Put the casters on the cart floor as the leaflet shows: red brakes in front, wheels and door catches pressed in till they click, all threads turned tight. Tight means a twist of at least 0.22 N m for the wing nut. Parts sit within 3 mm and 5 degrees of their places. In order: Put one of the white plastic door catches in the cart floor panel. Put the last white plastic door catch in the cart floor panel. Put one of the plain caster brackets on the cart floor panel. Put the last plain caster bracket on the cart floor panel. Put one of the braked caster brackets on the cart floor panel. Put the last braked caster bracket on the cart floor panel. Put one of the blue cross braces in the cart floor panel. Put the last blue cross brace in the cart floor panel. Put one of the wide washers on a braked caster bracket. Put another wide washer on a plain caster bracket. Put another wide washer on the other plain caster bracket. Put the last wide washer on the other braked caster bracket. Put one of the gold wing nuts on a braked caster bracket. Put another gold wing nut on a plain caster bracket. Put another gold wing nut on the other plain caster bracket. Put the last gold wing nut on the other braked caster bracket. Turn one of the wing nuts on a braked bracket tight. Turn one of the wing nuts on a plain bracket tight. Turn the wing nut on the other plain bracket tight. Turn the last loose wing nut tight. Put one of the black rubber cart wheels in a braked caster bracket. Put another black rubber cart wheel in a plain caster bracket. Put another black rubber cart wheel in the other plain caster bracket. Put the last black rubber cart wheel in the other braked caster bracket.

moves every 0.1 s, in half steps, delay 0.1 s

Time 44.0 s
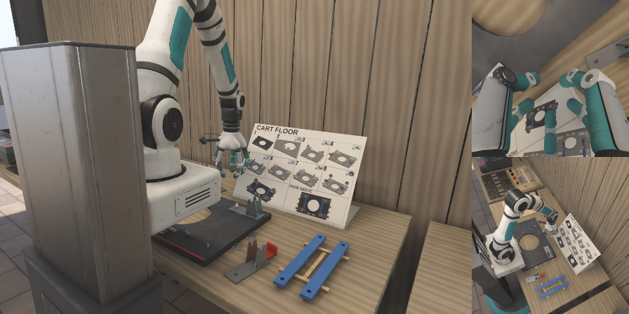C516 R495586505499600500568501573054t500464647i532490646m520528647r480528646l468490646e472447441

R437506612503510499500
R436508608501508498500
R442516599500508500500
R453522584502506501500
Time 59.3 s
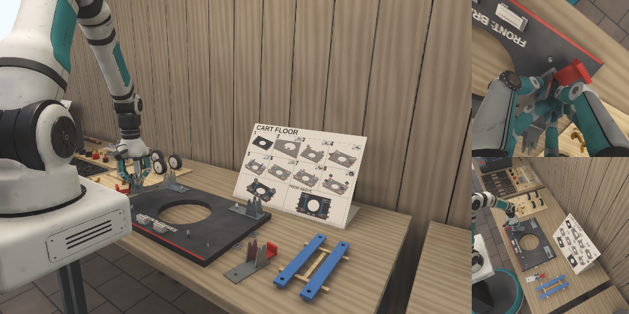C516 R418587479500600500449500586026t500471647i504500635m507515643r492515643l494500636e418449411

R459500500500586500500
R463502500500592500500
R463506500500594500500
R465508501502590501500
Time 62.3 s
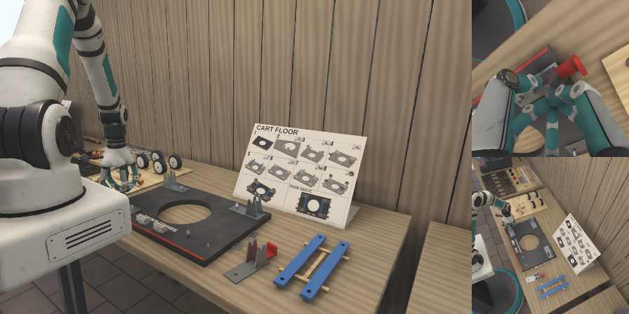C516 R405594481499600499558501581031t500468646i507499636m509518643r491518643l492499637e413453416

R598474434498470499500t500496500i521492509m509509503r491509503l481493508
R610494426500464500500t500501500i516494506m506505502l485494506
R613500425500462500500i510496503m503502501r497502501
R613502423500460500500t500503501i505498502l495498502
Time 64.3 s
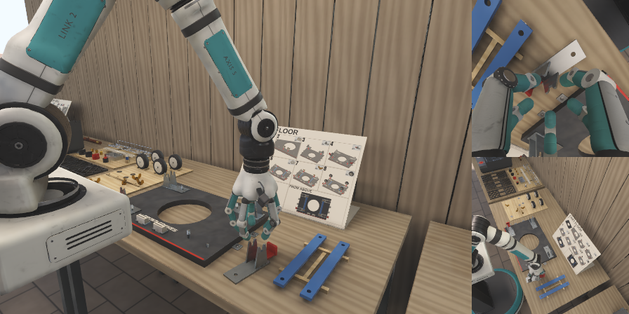C516 R513590410500600501433499574053t500465647i533489646m520528646r480528646l467489647e457447383

R500508500
hold
hold
hold
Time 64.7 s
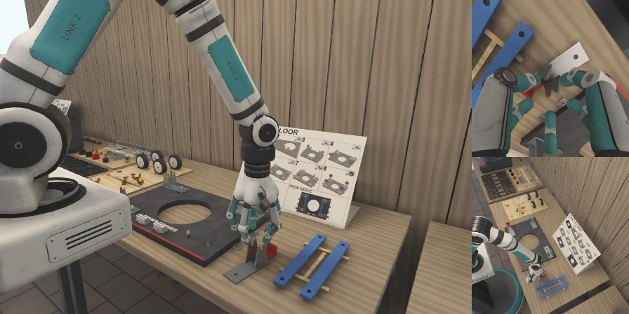C516 R513593410500600500433500574053t500465647i533489646m520528646r480528646l467489647e459448384

hold
R499502502
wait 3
R501518503
R503534503
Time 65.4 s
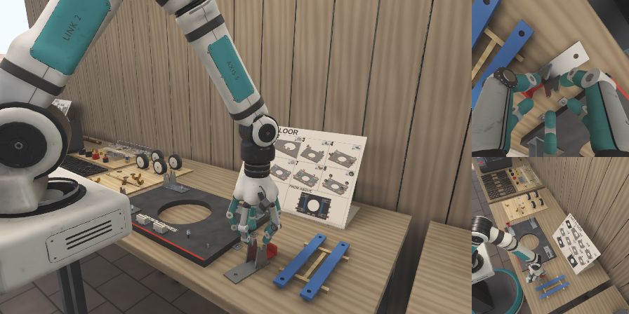C516 R513593410500600500433500574053t500465647i533489646m520528646r480528646l467489647e459448384

R501548503500498500500
R500552500
R500546500
R500536500
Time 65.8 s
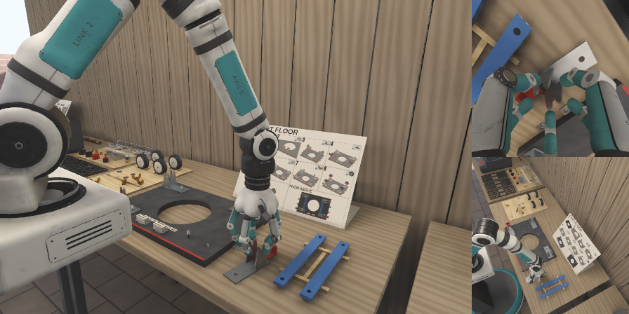C516 R514602411500600500432500573053t500465647i533489646m520528646r480528646l467489647e465453387

R500520500
hold
hold
hold
hold
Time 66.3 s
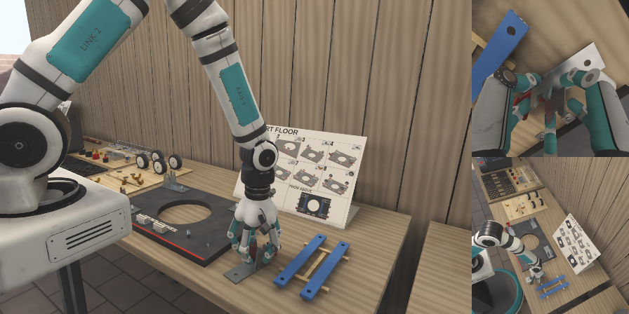C516 R514606411500600500432500573053t500465647i533489646m520528646r480528646l467489647e468456389

Rt500503500i497501500m498498500r502498500l503501500
Rt500507500i494502500m496495500r504495500l507502500
Rt500510500i491503500m494492500r506493500l510503500
Rt500511500i490503500m494491500r506491500l510503500
Rt500507497i490503496m494491496r506492496l510503495
Rt500516490i477507485m486480485r514481486l523507485
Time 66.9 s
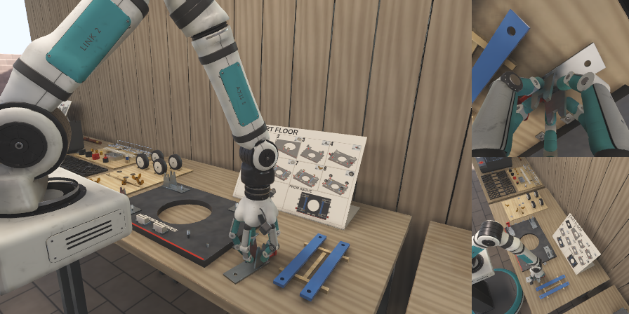C516 R514606411500600500432500573037t500473647i525492647m515522647r485522647l476492647e468456389

Rt500527481i467511473m478470471r521470472l533511472
R500502500t500530479i472509476m481471473l528509476
Rt500533477i485505488m487474479r512475480l515505488
Rm491474481r509474481l514502490
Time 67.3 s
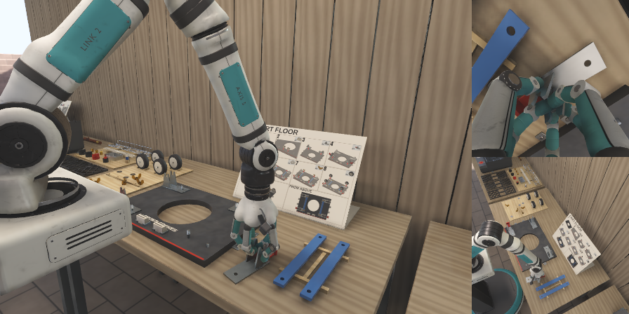C516 R514607411500600500432500573026t500472646i506500634m506516641r493516641l495500633e468456389

Rt500531480m492473481
Rt500531480m493472481r508473481l514502489
hold
Rt500532479m494472481r506472481
hold
Rm496471481r505472481
R499498497
Rt500533478m498471481r503471481
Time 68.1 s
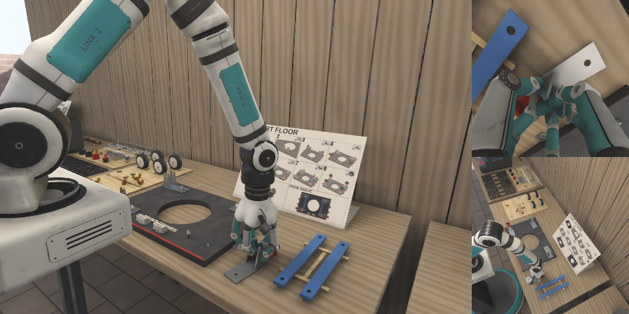C516 R514607411500600500432500573026t500472646i506500634m506516641r493516641l496500634e468456389

hold
Rm499471482r501471482
R500498500
R497480501500504500500t500533477i485503488m500470482r500471482
R493460501500512500500m501470482
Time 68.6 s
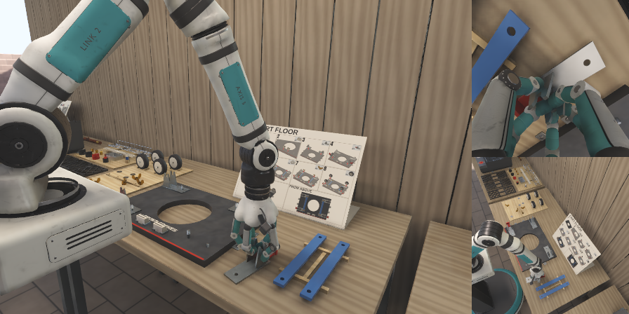C516 R514606411500600500432500573026t500471646i506500634m507516641r493516641l496500634e468456389

R470452509500538500500t500534477m502470483r499471483
R447454517500566500500
R438462520500582500500m503470483r497471484
R440472519500586500500
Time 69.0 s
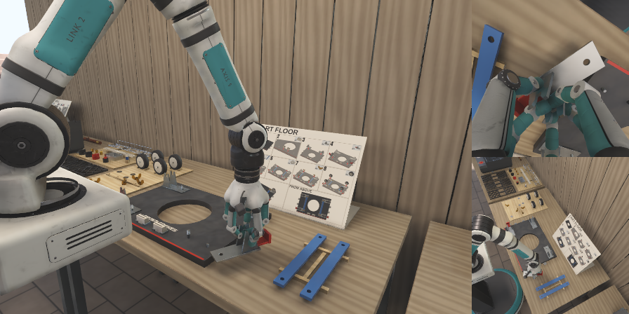C516 R506596414500600500462500593026t500471645i506500635m507515642r493516641l496500634e459449387

R440480519500586500500t500534477m505470483r496471484
R440482521502588501500
R435484521501588503500m505470484r495470484
R435488521501580503500
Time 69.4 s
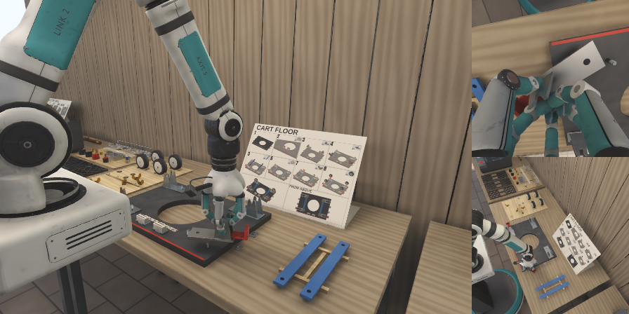C516 R493591418501600500527499596026t500471645i506500635m508515642r492515642l496500634e448444385

R450504516499556502500
R471516508500530500500
R488516502502512501500
hold
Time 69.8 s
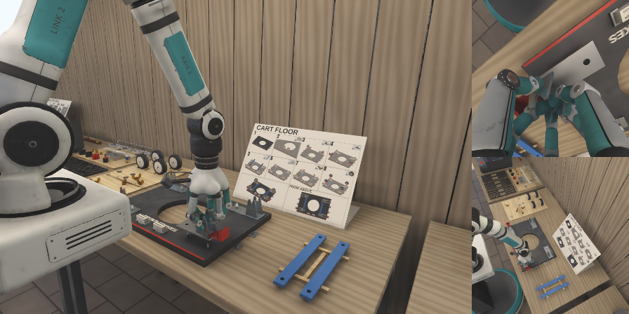C516 R484592421501600500559500581026t500471645i506499635m508515642r492515642l496500634e443443386

Rt500535476
R500500500
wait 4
R500502500
hold
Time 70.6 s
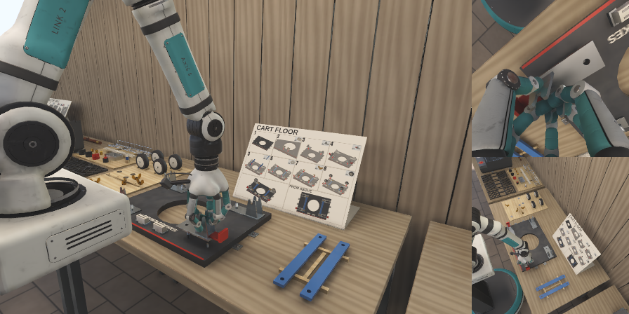C516 R483592421500600501559499580026t500471645i506499635m508515642r492515642l496500634e444443387

hold
hold
R504508502499502502500t500536475m505471484r495471484
R506516502
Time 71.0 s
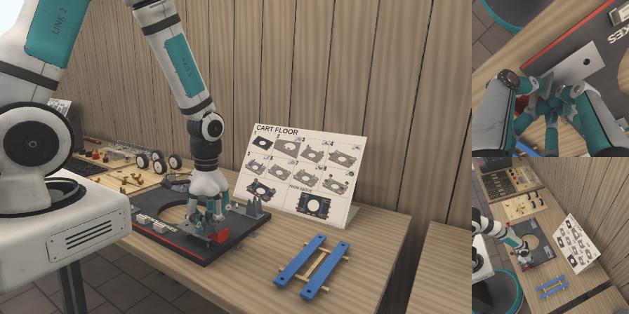C516 R484593421500600501560500580026t500471645i506499635m508515642r492515642l496500634e444443387

R504522502
R502522501
R500522500
R501522498
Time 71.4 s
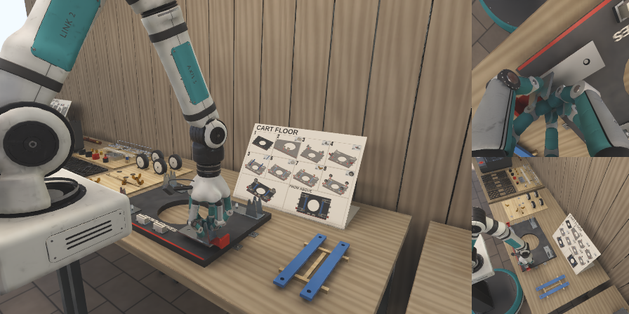C516 R484597422499600500560500580026t500471645i506500635m508515642r492515642l496500634e448445390

R501520498
R500518500
R498512499
hold
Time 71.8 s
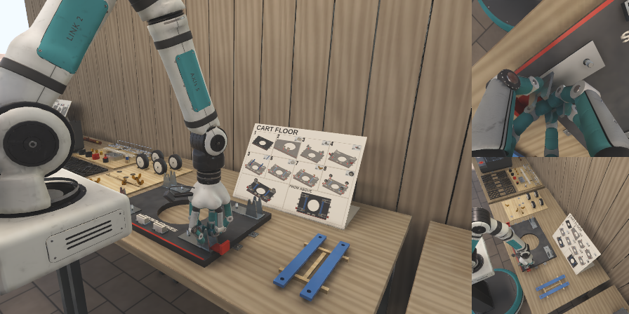C516 R484602422499600500560500580026t500471645i506500635m508515642r492515642l496500634e451447393

hold
Rt500529482i488503491m494478486r506478486l511502491
R501500498t500511495i496501497m498492496r502492496l504501497
R501498498t500499500i500500501m498500500r502500500l500500501
R500492500i501500500m499500500r501500500l499500500
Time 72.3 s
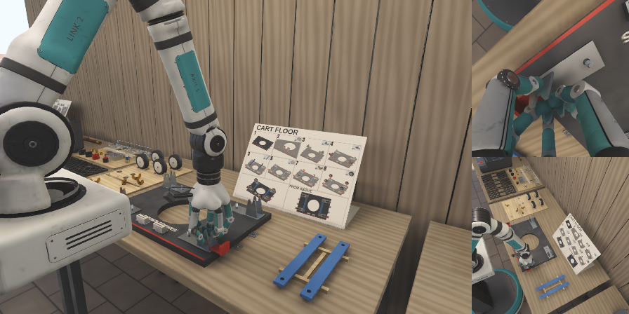C516 R484602422499600500560500580032t500470646i506499635m515515644r485515644l495500634e451448393

R500468500t500499500m499500500r501500500
R502448501i500500499m500500499r500500499l500500499
R511450509t500498499i502499499m502501499r498501499l498499499
R519468516t500495500i511496504m505507500r495507500l489496504
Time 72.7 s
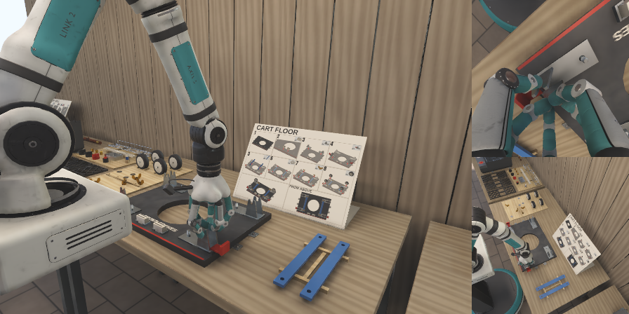C516 R485595422499600500560500580035t500468646i508499636m514517644r485517644l493499635e447444389

R514486512497500501500i518493508m505509502r495509502l481493509
R507498505t500497501i519493509m504509502r496509502l480493509
Ri515494507r498506502l484494507
Rt500501501i510496504m502504501l490496504
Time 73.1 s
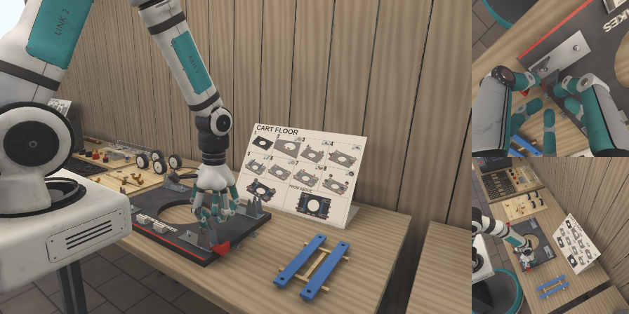C516 R487590425499600499560501580049t500464646i523493642m519524645r481524645l478493642e445444388

Ri506498502r499502501l494498503
Rt500494503i515495504m505508503r495508503l487496504
Rt500476505i540487504m515521505r485522505l468489506
Rt500458502i564479493m523532503r475536502l442481497
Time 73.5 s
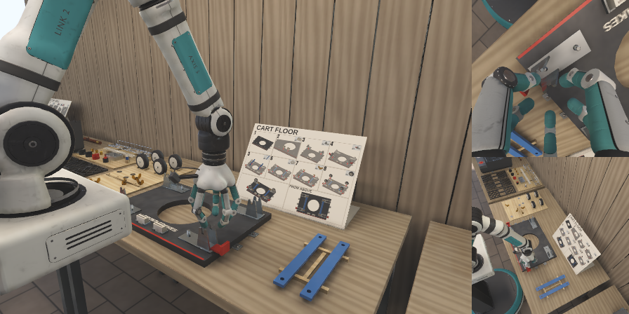C516 R487591425499600499560501580056t500463647i534489647m521529647r479529647l467489647e445444388

Rt500458498i566479481m527538498r473537498l439480487
Rt500469495m520528495r480527495l450484479
Rt500484496i522493486l471491483
Ri509497492r496505498
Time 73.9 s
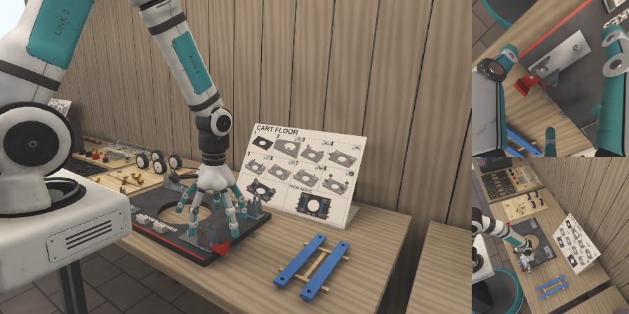C516 R487591425499600499560501580150t500417649i604467637m549567649r451568649l403468641e445444388

Rl493498494
hold
R501500498t500505500m499498500r501499500
R503496497500498500500t500510500m497495500r503496500
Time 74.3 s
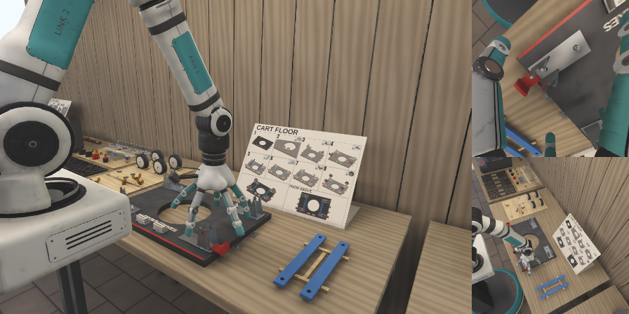C516 R487591425499600499560501580158t500410647i612464629m553573646r447573647l388464630e445444388

R510490496500494500500t500512500m495492500r505493500
R523490492500488500500t500510500m494492500r506492500
R538492487501480498500t500507500m494491500r506492500
R553496483501472498500t500505500m494491500r506491500
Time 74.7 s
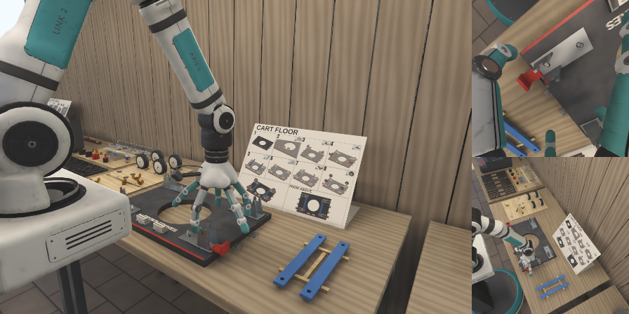C516 R490589424499600499556501583143t500423647i612464629m547565647r452566647l387464629e445443387

R562500480499464497500t500504500m493491500r506491500
R567504478496458498500t500505500m493491500r506491500
R572506478497454497500t500506500m493491500r506492500
R572508478497450497500t500507500m493491500r507491500
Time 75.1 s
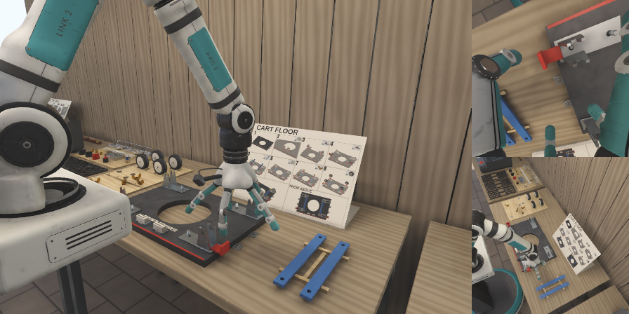C516 R503588420500600499533501595122t500429647i612464629m540554646r459555647l387464629e451445386

R572510478497448497500t500507500m493490500r507491500
R572512478497446497500t500508500m493490500r507491500
R572512478496446498500t500508500m493490500r507491500
R569510479494446498500t500508500m493490500r507491500
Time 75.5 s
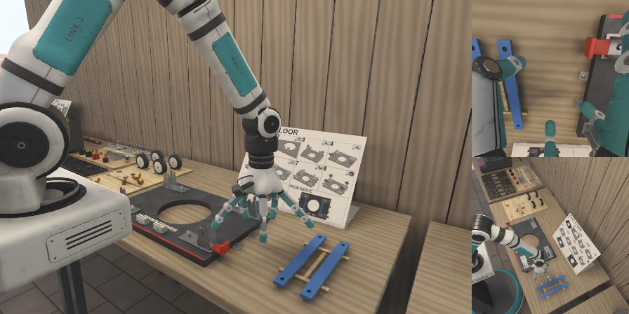C516 R519590415503600498494503600098t500438647i612464629m532543647r467545647l387464629e460449386

R569510479494446498500t500508500m493490500r507491500
R570512477496448498500t500509500m493490500r507490500
R572512478496450498500t500510500m493491500r507490500
R572514478495452496500t500511500m494492500r507490500
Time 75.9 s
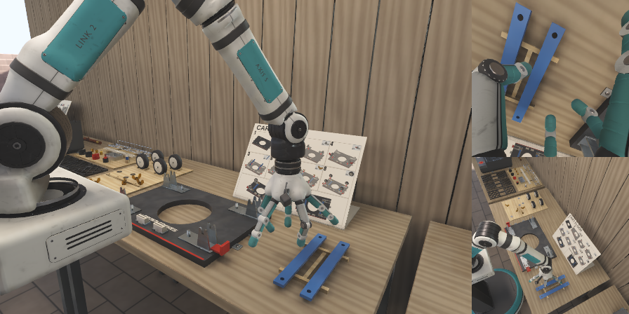C516 R535592410504600496455506589074t500448647i612464629m523532647r475535647l387464629e468455386

R569514479495454496500t500511500m497496500r504495500
R567516480496460498500t500511500m498497500r503495500
R560518481496466498500t500511500
R540524486498478499500t500504499m498497499r503496499
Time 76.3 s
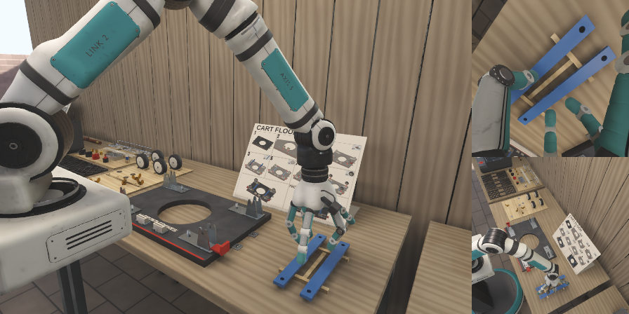C516 R550595406507600495427509568052t500461647i612464629m518525647r481526647l387464629e477462385

R520528493498490499500t500513494i499500502m492489495r508489494l504501504
R508524497t500503500i500500501m499500500r500500499l500499500
R501516498t500505499i499500501m498498499r502497499l501500501
R498508499501500498500t500510496i495501504m496494497r504494497l502501502
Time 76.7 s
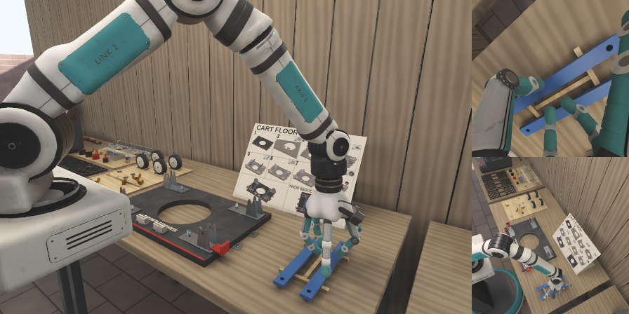C516 R557600404507600494420510560033t500473644i613463629m514519644r486519644l389464630e482467385

R498504499t500499501i500500499m503503501r498503501l499500499
Ri502499498r497505502
Rm505507503r495507503
R498504499
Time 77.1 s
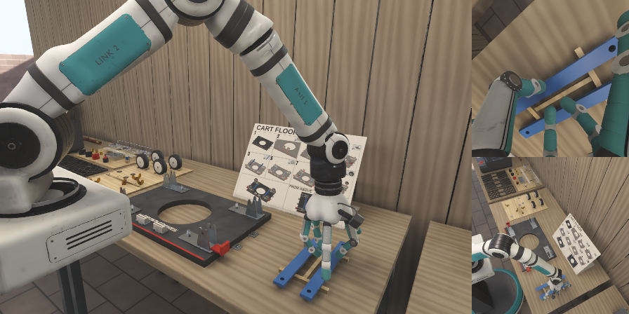C516 R556601404508599494420510560035t500474645i611464630m515520645r485520645l389464631e482467385

R498518499l498499498
R499536497
R501542498
R500538500l499500499
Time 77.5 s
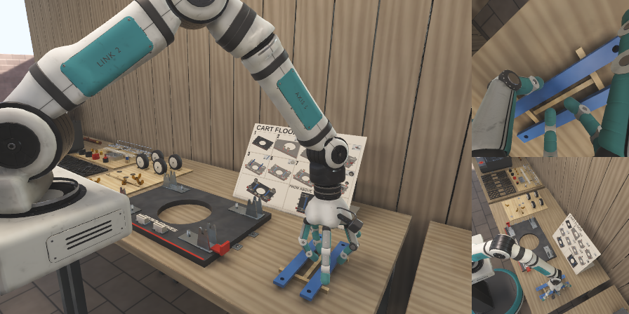C516 R556605403508599494420510560042t500471646i613463629m517524646r483524646l388463630e484469386

R498524499
hold
hold
Rr500501501
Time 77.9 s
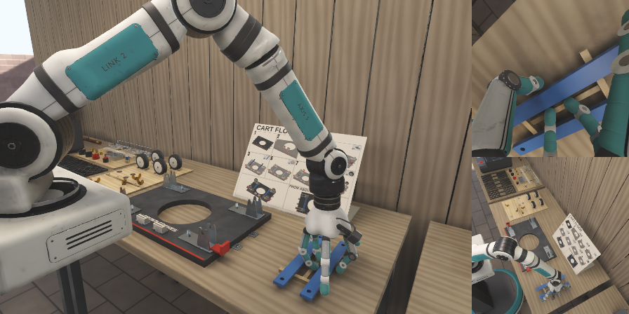C516 R557610403508599494420510560042t500471646i613463629m517523646r483523646l389464631e486472386

Rt500501500m500500501r501500501
Rt500505501m498497501r503497501
Rt500508500m496494500r504495500
Rt500510500m494492500r506493500
Rt500506500m497496500r503496500
Rt500500499m499500500r503496500
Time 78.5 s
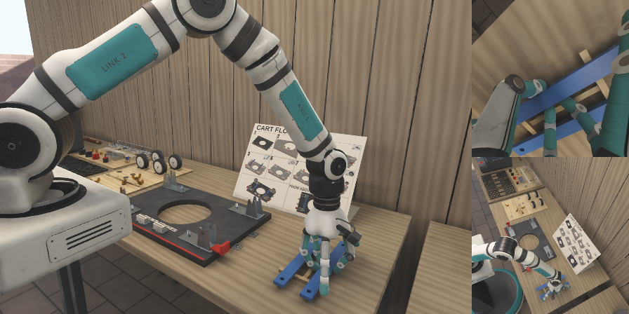C516 R556610403508600494420510560029t500478647i613463629m514518647r486519647l389464631e486472386

Rt500513493i497501503m494491494r506491494l500500499
R500502500t500525484i494502505m488482487r512483487l502501502
Rt500533476i494502505m484476481r516477480l505502504
Ri494502505r514477482l506502505
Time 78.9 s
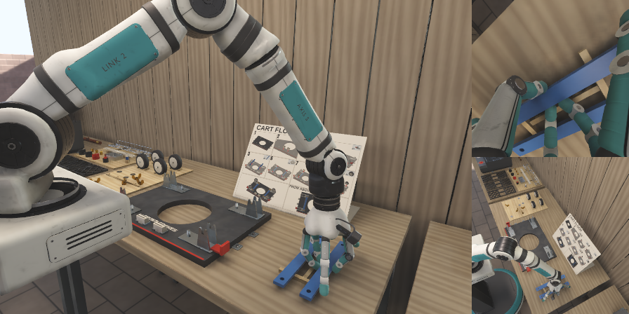C516 R556610403508600494420510560023t500480646i611464631m511517645r490516646l391465633e486472386

Ri494502505m488477484r511477484l506502505
Ri494502505m490476484r508476485l506502505
Ri494502504m491475484
Ri494502504r507475485
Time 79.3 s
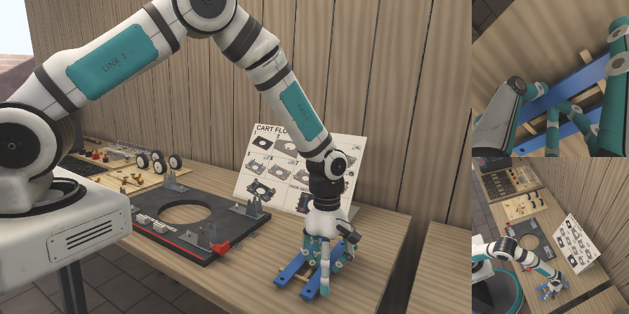C516 R557610403508599494420510560021t500481645i604466637m508517644r493517644l397467638e486472386

Ri494502504m492475484
Ri494502504
R498498499i493502504m493474484r507475485
hold
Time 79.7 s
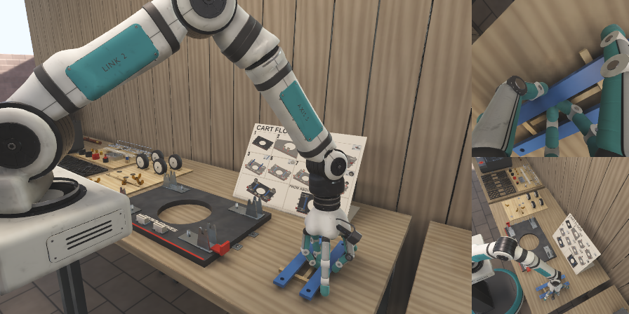C516 R557610403508599494420510560021t500481645i597468641m508516644r492516644l400468640e486472386

hold
Ri497501501m494474484r505475484
hold
R498492499i498501501m495474484r504474485
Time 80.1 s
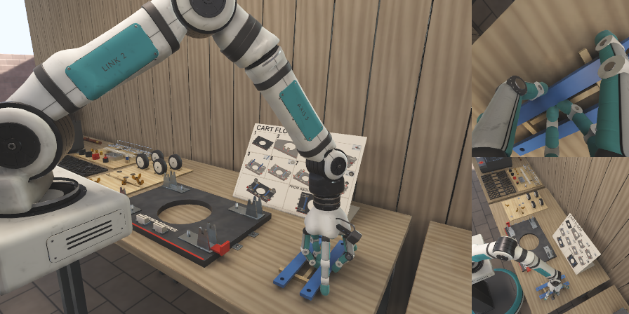C516 R556610403508599494420510560021t500481645i591470644m508516644r492516644l400468640e486472386

R498476499
R495450502
R486422507m495474485r503475486
R465410522
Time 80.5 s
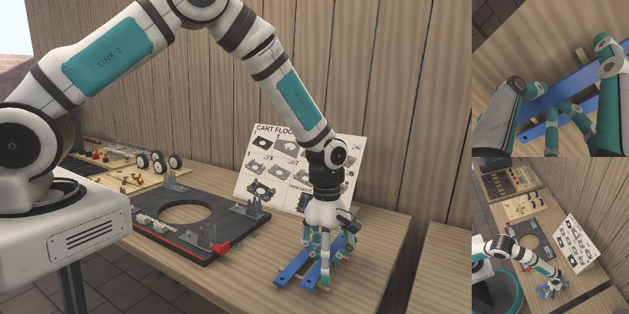C516 R556602404508599494420510560021t500480646i590471645m509516644r492516644l400468640e484469386

R438418541m496474485r502474486
R416440558
R406462565
R398478569m498474485r502475486
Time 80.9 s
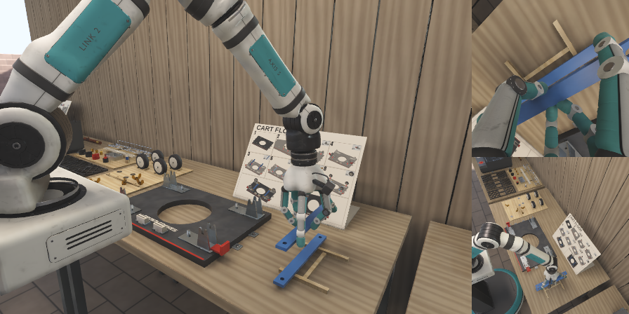C516 R541586414509599494420511560021t500480646i589471645m508516645r491515645l400468640e470456386

R397486572
R397492572r501474486
R395494572
R395496572m499474486r500474487
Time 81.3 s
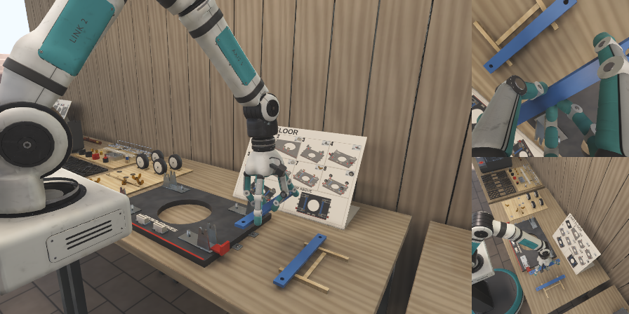C516 R519583430509599494420511560021t500480646i589471645m509515645r491515645l400468640e457449391

R398498571
R398506571
R398520569t500532476m500474486r499474486
R415542560
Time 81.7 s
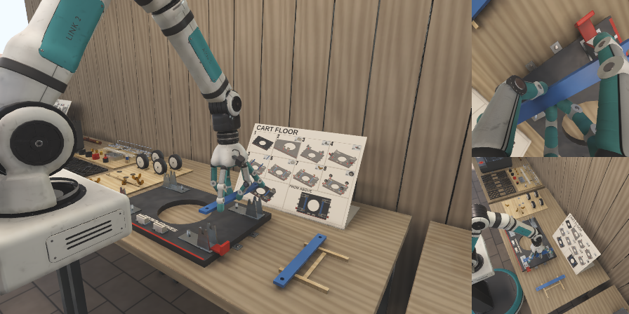C516 R497583445509599494420511560021t500480646i589471645m509515645r491515645l400468640e446447395

R437564543
R464566524m501473486
R485550509m502473486r498474487
R497528501
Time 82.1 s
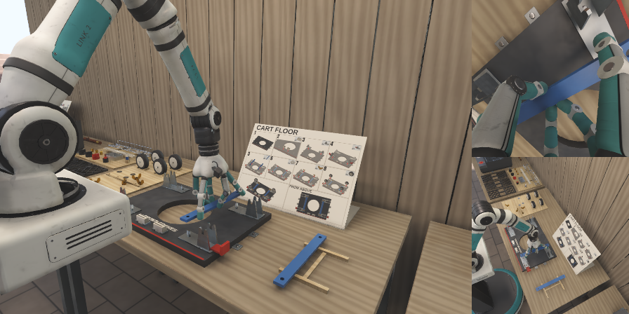C516 R485595453508599494420511560021t500480646i589471645m509515645r491515645l400468640e445451405

hold
hold
Rm503474487r497474487
R498502499
R499504497502500501500
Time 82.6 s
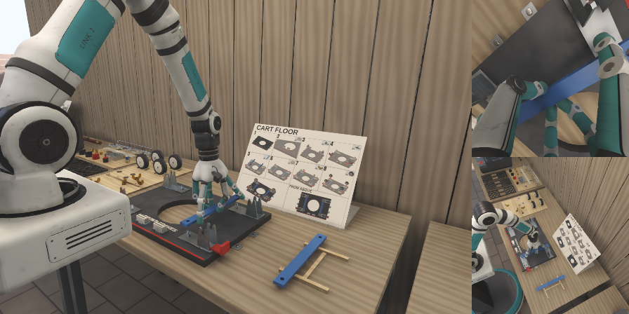C516 R485597454508599494420510560021t500480646i589471645m510515645r491515645l400468640e447453407

R501508498r496474487
R501510498502500501500
R501512498503500503500m504473487r495474488
R500512496
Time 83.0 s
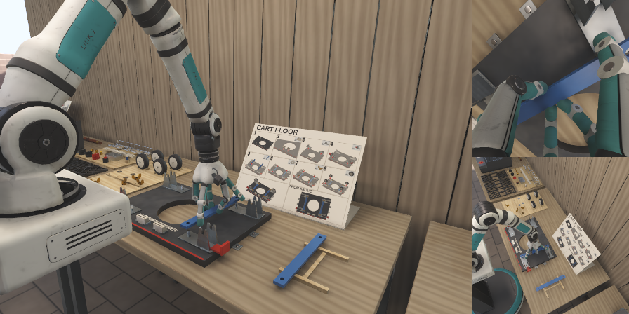C516 R485599454507600495420509560021t500480646i589471645m510515645r491515645l400468640e447453408

R501512498
R500512500
R500512500
R499512497m505473487r494474487
